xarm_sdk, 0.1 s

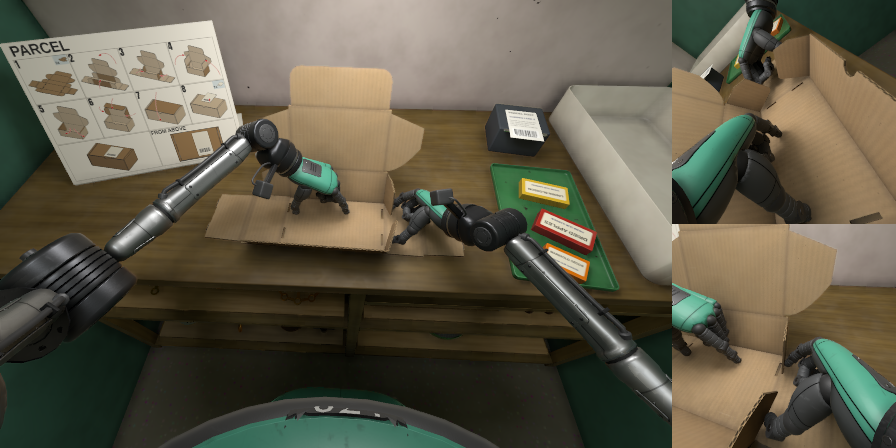R 482 -95 27, 2 63 -78, 100 -4 0, 47, tips 14 5 122, 14 90 125, 6 44 74, -10 40 66, -22 39 59. L 517 60 14, 2 -1 -100, -6 100 -1, 69, tips 16 12 122, 15 -101 125, 6 -44 75, -10 -40 66, -21 -39 60. Base. Head 3 50. Camera 104 3 541, 58 4 -81, 6 -100 0
right.set_servo_cartesian([482.5, -95.2, 26.5, 180.0, -39.1, 87.9])
right.set_gripper_position(419)
right.move_thumb(14.1, 4.8, 121.5)
right.move_index(14.4, 90.4, 124.9)
right.move_middle(6.2, 43.9, 74.2)
right.move_ring(-9.9, 40.2, 65.8)
right.move_little(-21.5, 38.9, 59.4)
left.set_servo_cartesian([516.8, 59.7, 13.7, -179.3, 1.0, -176.7])
left.set_gripper_position(613)
left.move_thumb(15.7, 11.8, 121.7)
left.move_index(15.2, -101.1, 124.9)
left.move_middle(6.1, -43.8, 74.6)
left.move_ring(-10.1, -40.3, 66.3)
left.move_little(-21.4, -38.8, 59.7)
base.move(0.0, 0.0, 0.0)
head.move(3.2, 50.4)

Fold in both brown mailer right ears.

right.set_servo_cartesian([486.2, -64.9, 25.0, 180.0, -30.8, 87.8])
right.set_gripper_position(195)
right.move_thumb(16.5, 28.4, 117.1)
right.move_index(16.3, 69.4, 124.7)
right.move_middle(6.2, 43.9, 71.7)
right.move_ring(-9.9, 40.2, 63.8)
right.move_little(-21.0, 38.9, 57.5)
left.set_servo_cartesian([516.4, 63.0, 1.6, -180.2, 0.7, -176.0])
left.set_gripper_position(478)
left.move_thumb(18.7, 8.6, 123.0)
left.move_index(14.0, -91.2, 126.8)
left.move_middle(5.9, -43.6, 75.1)
left.move_ring(-9.9, -40.0, 66.6)
left.move_little(-21.2, -38.8, 60.1)
base.move(0.0, -0.1, 0.0)
